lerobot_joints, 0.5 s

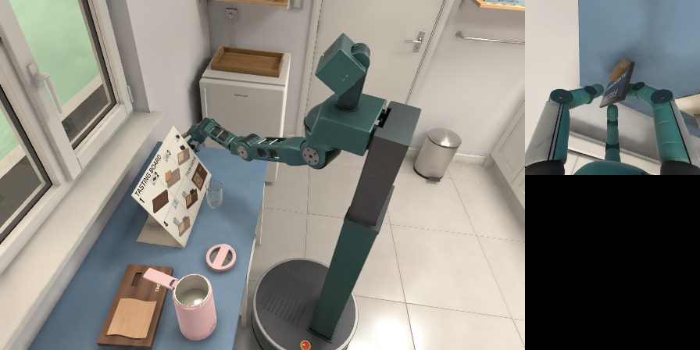R joints 14 57 35 -28 -45 -94, 786 -164 62, 59 16 -79, -27 96 0, 32, tips 0 -24 152, 21 12 152, -21 12 152. Torso joints 556. Base. Camera -127 847 1074, 32 -67 -67, -88 -47 4
{"j1.pos": 13.6, "j2.pos": 56.6, "j3.pos": 34.9, "j4.pos": -28.1, "j5.pos": -44.9, "j6.pos": -93.6, "grip.pos": 22, "thumb_x.pos": 0.0, "thumb_y.pos": -24.4, "thumb_z.pos": 152.1, "index_x.pos": 21.4, "index_y.pos": 12.3, "index_z.pos": 151.6, "middle_x.pos": -21.1, "middle_y.pos": 12.2, "middle_z.pos": 151.7, "t1.pos": 556.4, "forward.pos": 0.0, "left.pos": 0.0, "turn_left.pos": 0.0}

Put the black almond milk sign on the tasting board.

{"j1.pos": 13.6, "j2.pos": 56.6, "j3.pos": 34.9, "j4.pos": -28.1, "j5.pos": -44.9, "j6.pos": -93.6, "grip.pos": 12, "thumb_x.pos": 0.0, "thumb_y.pos": -15.2, "thumb_z.pos": 152.8, "index_x.pos": 14.6, "index_y.pos": 8.3, "index_z.pos": 152.6, "middle_x.pos": -14.3, "middle_y.pos": 8.2, "middle_z.pos": 152.6, "t1.pos": 556.4, "forward.pos": 0.0, "left.pos": 0.0, "turn_left.pos": 0.0}
